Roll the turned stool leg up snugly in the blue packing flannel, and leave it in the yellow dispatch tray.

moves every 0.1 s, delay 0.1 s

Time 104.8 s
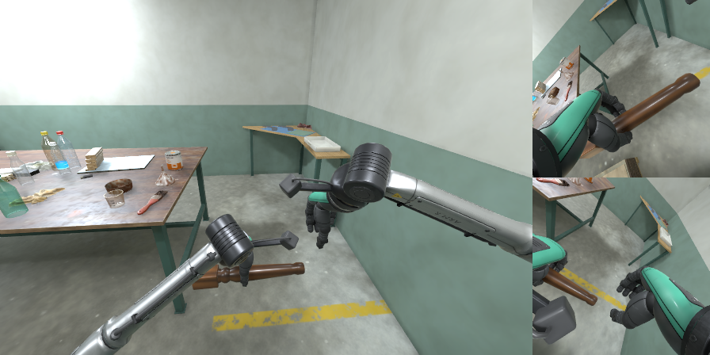C525 R530573337500600501492499600034t515522624i521571625m504571625r488572622l472574609e607551280 L488603337500600500510500400029t516478624i524434625m506433625r490457556l478458551e424589269 E495520

B530500500
B531500500
B533500500
B534500500
Lt502472492m499512496 B535500500
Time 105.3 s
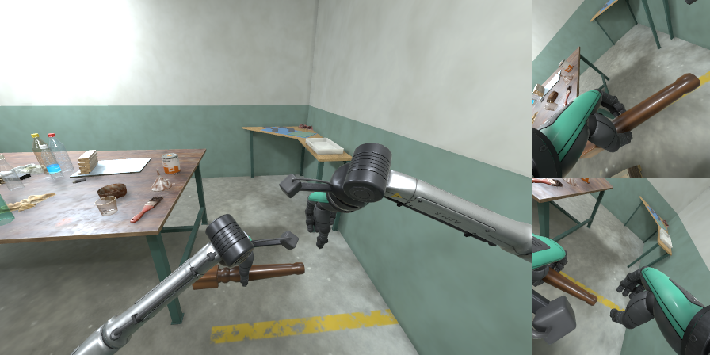C524 R530573337500600501492499600034t515522624i521571625m504571625r488572622l472574609e607551280 L488603337500600500510500400029t516478624i524434625m506433625r490457556l478458551e424589269 E495520

B535500500
B536500501
B538500501
B539500500
B539500500
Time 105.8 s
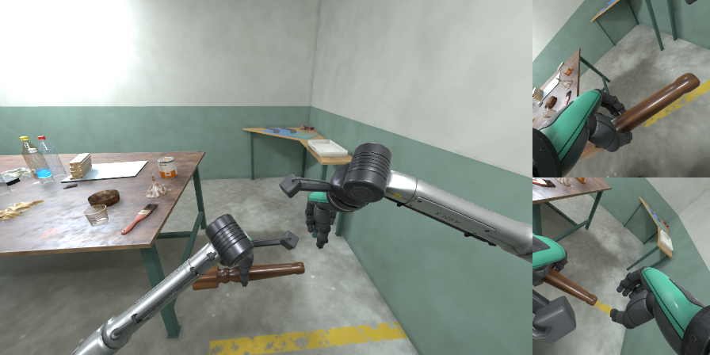C524 R530573337500600501492499600034t515522624i521571625m504571625r488572622l472574609e607551280 L488603337500600500510500400029t515478624i524434625m505433625r490457556l478458551e424589270 E495520

B540500500
B541500500
B541500500
B542500500
B543500500
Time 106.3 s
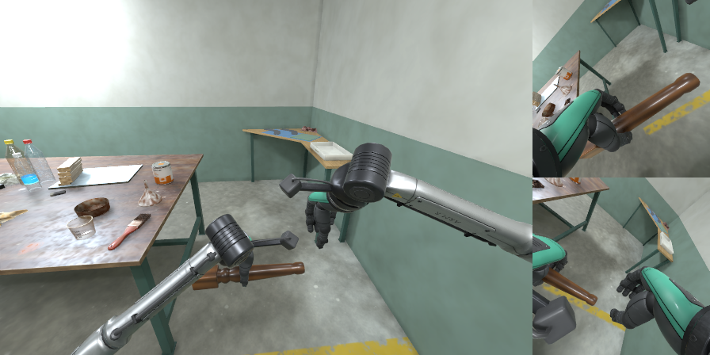C525 R530573337500600501492499600034t515522624i521571625m504571625r488572622l472574609e607551280 L488603337500600500510500400029t515478624i524434625m505433625r490457556l478458551e424589269 E495520

B543500501
B543500501
B544500500
B545500500
B545500500
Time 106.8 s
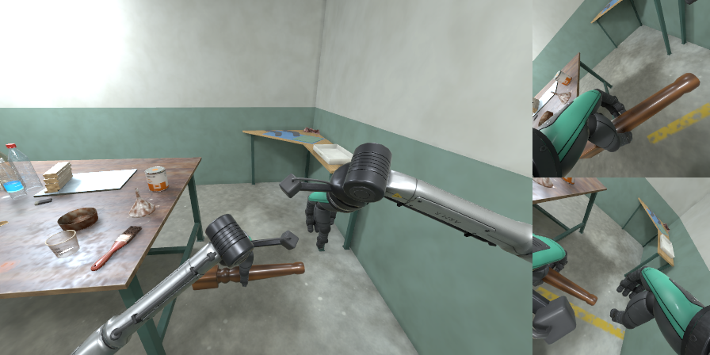C524 R530573337500600501492499600034t515522624i521571625m504571625r488572622l472574609e607551280 L488603337500600500510500400029t515478624i524434625m505433625r490457556l478458551e424589269 E495520

B545500500
B545500500
B545500501
B545500501
B545500500
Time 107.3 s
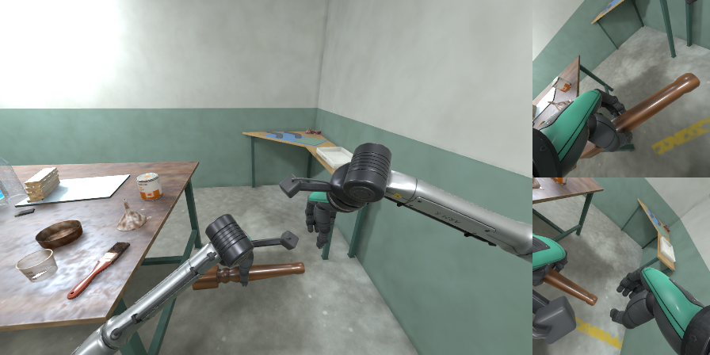C525 R530573337500600501492499600034t515522624i521571625m504571625r488572622l472574609e607551280 L488603337500600500510500400029t515478624i524434625m505433625r490457556l478458551e424589269 E495520

B545500500
B545500500
B545500500
B544500500
B544500500
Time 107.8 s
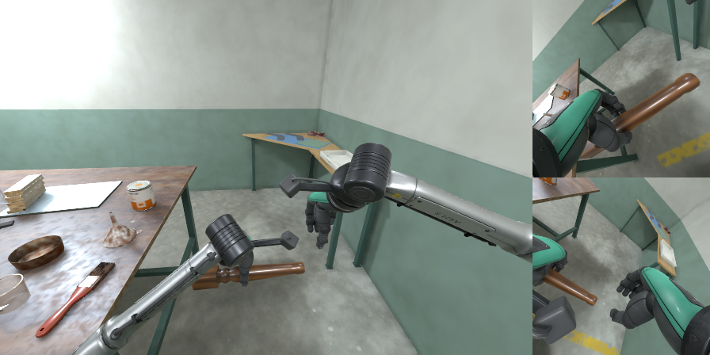C525 R530573337500600501492499600034t515522624i521571625m504571625r488572622l472574609e607551280 L488603337500600500510500400029t515478624i524434625m505433625r490457556l478458551e424589269 E495520

B544500500
B544500501
B543500501
B543500500
B542500500
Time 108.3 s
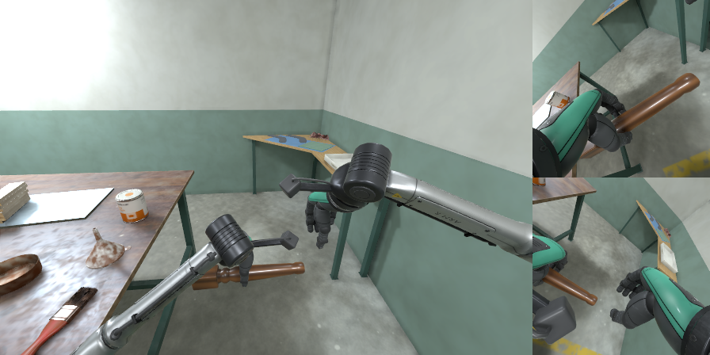C525 R530573337500600501492499600034t515522624i521571625m504571625r488572622l472574609e607551280 L488603337500600500510500400029t515478624i524434625m505433625r490457556l478458551e424589269 E495520

B541500500
B540500500
B540500500
B539500500
B538500500
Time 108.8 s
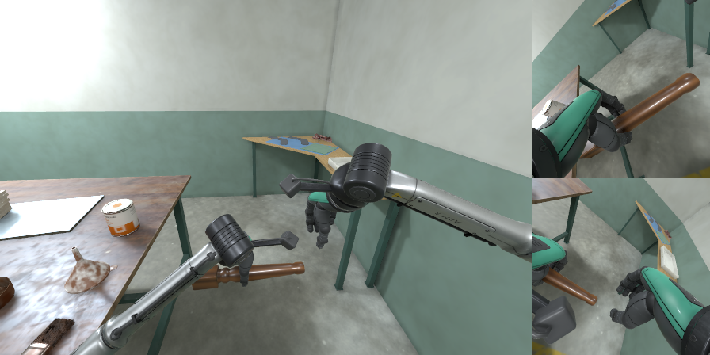C525 R530573337500600501492499600034t515522624i521571625m504571625r488572622l472574609e607551280 L488603337500600500510500400029t515478624i524434625m505433625r490457556l478458551e424589269 E495520

B538500501
B537500501
B535500500
B534500500
B534500500
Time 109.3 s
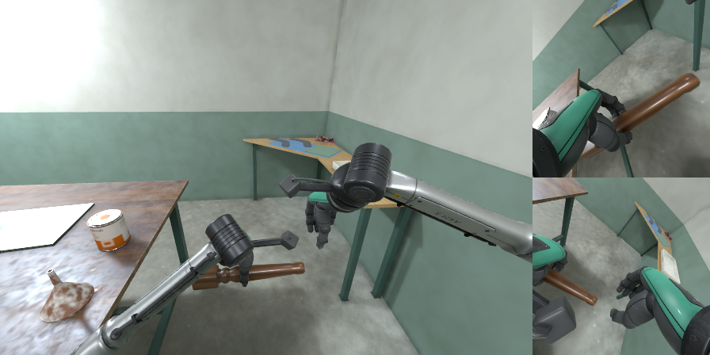C525 R530573337500600500492500600034t515522624i521571625m504571625r488572622l472574609e607551280 L488603337500600500510500400029t515478624i524434625m505433625r490457556l478458551e424589269 E495520

B533500500
B531500500
B530500500
B529500500
B527500500
